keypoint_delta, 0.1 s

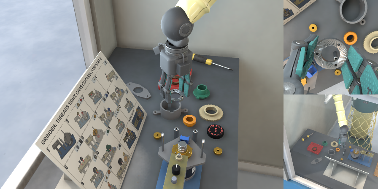R 77 577 723, 0 100 0, 90 0 43, 55. Base. Camera 760, -3 63 78, 100 5 0

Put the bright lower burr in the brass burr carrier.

R503496446508501507493501494 B500500500
